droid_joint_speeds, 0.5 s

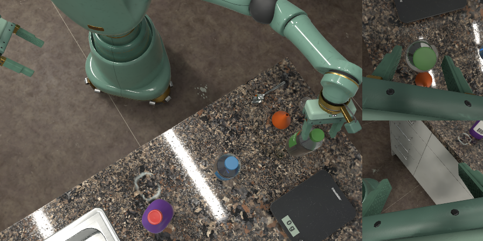R joints 79 44 -44 129 -105 84 -58, 398 -47 216, 9 79 -60, 88 22 42, 110. L joints 138 82 -105 48 -126 103 -50, 431 761 188, 40 14 -90, 30 -95 -2, 66. Torso joints 278. Camera 702 436 1125, -23 -5 -97, -22 98 0

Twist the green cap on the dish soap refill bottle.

[-0.01, 0.00, -0.01, 0.00, -0.01, -0.01, -0.01, 0.00, -0.11, -0.06, -0.07, 0.38, -0.67, 0.14, 1.88, 0.40, 0.005]
